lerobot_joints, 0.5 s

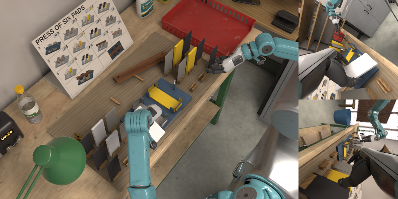R joints 2 63 1 129 78 -44 -77, 461 -272 1024, 79 0 -61, 0 100 0, 39, tips 15 9 125, 15 84 125, 6 43 74. L joints 57 33 -38 105 74 -82 -45, 503 120 1037, 32 0 -95, 0 100 0, 34, tips 16 -13 125, 15 -78 125, 6 -45 63. Torso joints 337. Base. Camera 114 597 2107, 35 -43 -83, -79 -62 0
{"right_j1.pos": 2.2, "right_j2.pos": 63.1, "right_j3.pos": 0.8, "right_j4.pos": 128.6, "right_j5.pos": 77.8, "right_j6.pos": -43.9, "right_j7.pos": -77.4, "right_grip.pos": 41, "right_thumb_x.pos": 15.2, "right_thumb_y.pos": 9.4, "right_thumb_z.pos": 124.6, "right_index_x.pos": 14.8, "right_index_y.pos": 83.9, "right_index_z.pos": 125.3, "right_middle_x.pos": 6.1, "right_middle_y.pos": 43.2, "right_middle_z.pos": 73.8, "left_j1.pos": 57.3, "left_j2.pos": 33.4, "left_j3.pos": -38.0, "left_j4.pos": 105.0, "left_j5.pos": 74.2, "left_j6.pos": -82.4, "left_j7.pos": -45.1, "left_grip.pos": 35, "left_thumb_x.pos": 15.6, "left_thumb_y.pos": -12.9, "left_thumb_z.pos": 124.5, "left_index_x.pos": 15.3, "left_index_y.pos": -77.8, "left_index_z.pos": 125.2, "left_middle_x.pos": 6.4, "left_middle_y.pos": -45.2, "left_middle_z.pos": 62.8, "t1.pos": 337.5, "forward.pos": 0.0, "left.pos": 0.0, "turn_left.pos": 0.0}

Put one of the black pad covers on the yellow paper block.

{"right_j1.pos": -18.5, "right_j2.pos": 47.4, "right_j3.pos": 14.5, "right_j4.pos": 122.3, "right_j5.pos": 98.1, "right_j6.pos": -30.5, "right_j7.pos": -130.2, "right_grip.pos": 41, "right_thumb_x.pos": 15.2, "right_thumb_y.pos": 9.7, "right_thumb_z.pos": 124.6, "right_index_x.pos": 14.8, "right_index_y.pos": 84.3, "right_index_z.pos": 125.3, "right_middle_x.pos": 6.1, "right_middle_y.pos": 43.2, "right_middle_z.pos": 73.9, "left_j1.pos": 68.5, "left_j2.pos": 14.8, "left_j3.pos": -43.9, "left_j4.pos": 68.7, "left_j5.pos": 80.2, "left_j6.pos": -89.1, "left_j7.pos": -48.8, "left_grip.pos": 19, "left_thumb_x.pos": 16.2, "left_thumb_y.pos": -23.7, "left_thumb_z.pos": 123.5, "left_index_x.pos": 16.2, "left_index_y.pos": -67.2, "left_index_z.pos": 123.7, "left_middle_x.pos": 6.5, "left_middle_y.pos": -45.2, "left_middle_z.pos": 62.9, "t1.pos": 337.2, "forward.pos": 0.1, "left.pos": -0.2, "turn_left.pos": 0.0}
